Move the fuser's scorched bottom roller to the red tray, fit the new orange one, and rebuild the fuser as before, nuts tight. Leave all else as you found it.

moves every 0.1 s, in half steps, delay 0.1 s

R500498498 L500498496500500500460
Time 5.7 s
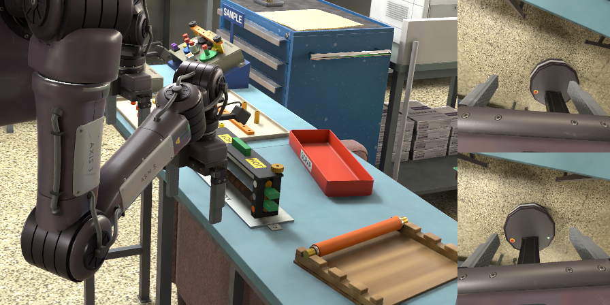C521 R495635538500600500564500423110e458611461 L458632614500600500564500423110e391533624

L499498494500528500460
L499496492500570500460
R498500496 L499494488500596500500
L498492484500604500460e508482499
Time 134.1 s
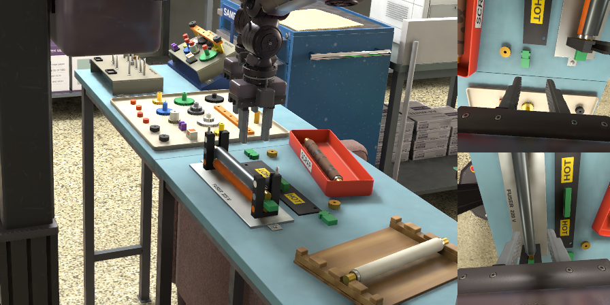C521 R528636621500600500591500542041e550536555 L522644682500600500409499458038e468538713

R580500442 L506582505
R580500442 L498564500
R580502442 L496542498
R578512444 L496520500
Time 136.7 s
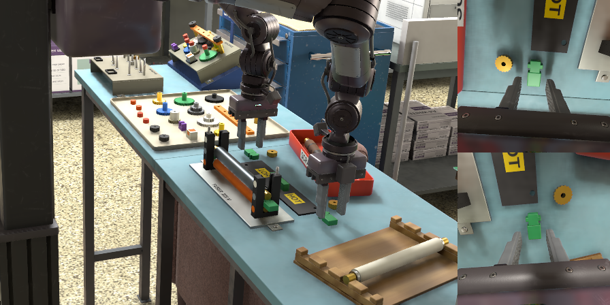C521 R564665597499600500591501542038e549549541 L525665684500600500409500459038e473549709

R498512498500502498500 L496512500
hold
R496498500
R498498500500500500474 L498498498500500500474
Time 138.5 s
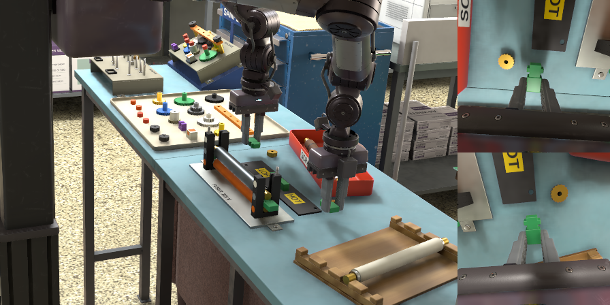C521 R564656597500600500591500541021e550542538 L525656683500600500409500459021e470543712

R474410495 L480410484
R452422493 L463422470
R430440493 L446440454
R414466491e499494492 L436464443e485484509
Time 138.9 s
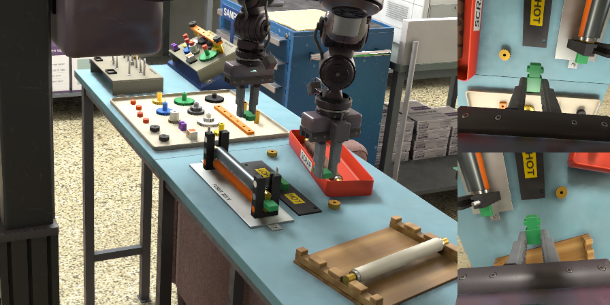C521 R554639596500600500591500541021e549535530 L517639677500600500409500459021e464535716

R408488491e500502498 L430486440e494494503
R410504491e500504500 L432504443e500508502
R422512492e502510504 L441514448e506516501
R450520495e501514508 L463522466e510516497
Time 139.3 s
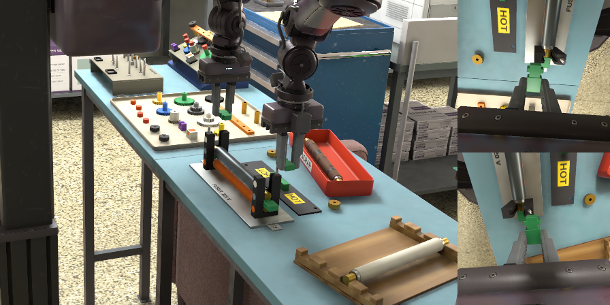C521 R536638594500600500591500541021e548535529 L503638664500600500409500459021e463536716

R476526496 L482528484
R492518499 L494518495500498500500
hold
L498498500
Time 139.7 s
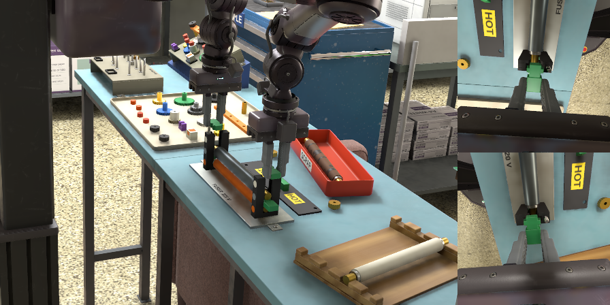C521 R533642593500600500591500541021e549538531 L501643663500600500409500458021e464538716

hold
hold
hold
R500504498 L498504500
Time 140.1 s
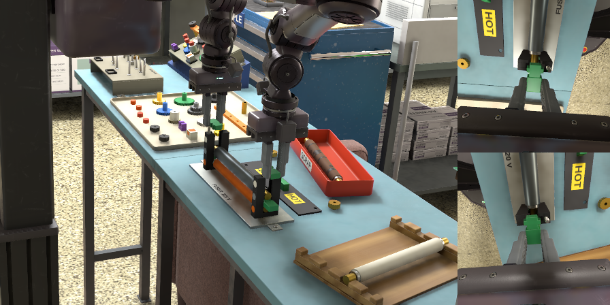C521 R533642593500600500591500541021e549538531 L501642663500600500409500458021e464538716

R502508496 L498508502
R500508496 L498508502
R498506498 L498506500
hold
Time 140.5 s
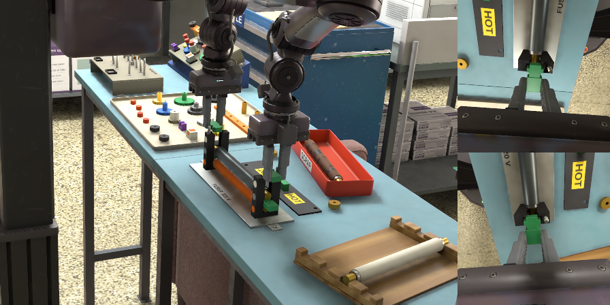C521 R533644593500600500591500541021e549538530 L501644663500600500409500458021e464539716

R498500500 L498500498
R498502502 L498500498
L498502498
R498500502 L498502498
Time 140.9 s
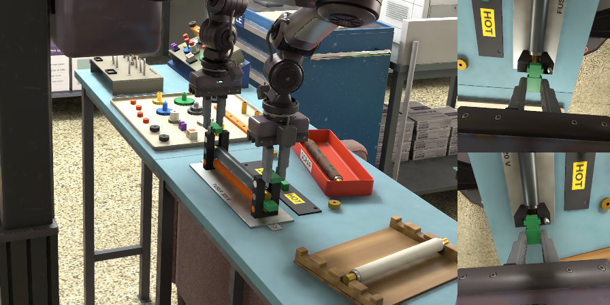C521 R533645593500600500591500541021e549539531 L501645663500600500409500458021e464539716

R496500500
R496502500 L498500498
R498502498 L496502500
hold
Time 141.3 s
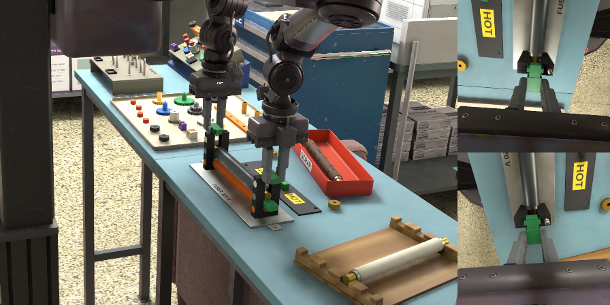C521 R533645593500600500591500541021e549539531 L501645662500600500409500458021e465540715

hold
hold
R498510500 L498510500
R498522500 L498522500
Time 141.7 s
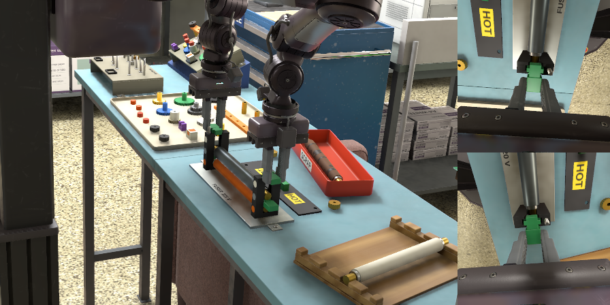C521 R533646593500600500591500541021e549540531 L501646663500600500409500458021e465540715

R498526498 L498526500
R498526498 L500526500
R498522500 L498522500
R498516500500500500517 L498514500500500500517
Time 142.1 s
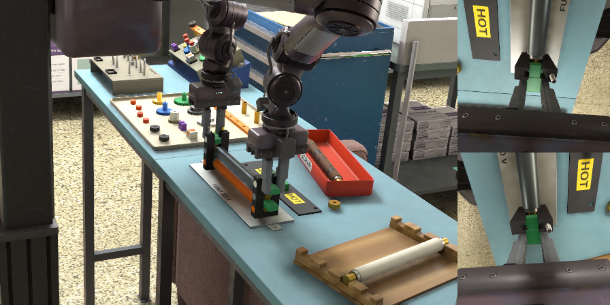C521 R533652593500600500591500541021e549543532 L501652663500600500409500459021e465543715

L498506500
L498502500
hold
hold
